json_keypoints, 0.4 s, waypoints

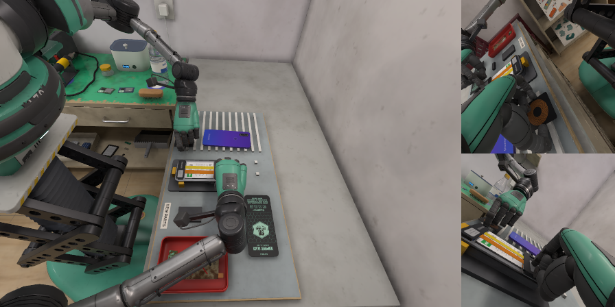R 474 22 51, -1 65 -76, 0 76 65, 0, tips 21 44 80, 17 52 126, 6 44 74, -10 40 66, -22 39 60. L 346 163 18, 1 1 -100, -1 100 1, 32, tips 16 -14 109, 15 -79 109, 6 -44 74, -10 -40 66, -21 -39 59. Base. Camera 457 -335 538, 6 65 -75, 100 -2 6
{"right": {"points": [475.1, -56.3, 141.7, 474.1, 14.3, 44.1, 474.1, 29.4, 57.2], "thumb": [21.0, 44.1, 80.2], "index": [16.8, 51.6, 125.6], "middle": [6.0, 43.5, 74.2], "ring": [-10.1, 39.9, 66.3], "little": [-22.4, 38.9, 59.6]}, "left": {"points": [345.2, 161.2, 137.5, 345.9, 188.9, 17.9, 346.4, 136.6, 17.2], "thumb": [15.8, -14.3, 108.8], "index": [15.5, -79.5, 109.3], "middle": [6.2, -43.8, 74.2], "ring": [-9.7, -40.5, 66.2], "little": [-21.4, -39.0, 59.5]}, "base": [0.0, 0.0, 0.000]}

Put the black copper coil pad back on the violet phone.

{"right": {"points": [475.6, -51.8, 128.5, 474.1, 16.9, 29.6, 474.2, 32.3, 42.3], "thumb": [21.7, 44.3, 80.5], "index": [17.9, 45.4, 123.6], "middle": [6.3, 43.4, 74.0], "ring": [-10.2, 40.0, 66.4], "little": [-22.2, 38.7, 59.8]}, "left": {"points": [348.3, 163.4, 136.1, 348.7, 191.1, 16.4, 349.3, 138.6, 15.8], "thumb": [15.7, -13.8, 108.8], "index": [15.3, -79.4, 109.3], "middle": [6.2, -43.8, 74.3], "ring": [-9.7, -39.8, 65.5], "little": [-21.2, -38.9, 59.5]}, "base": [0.1, 0.2, 0.000]}
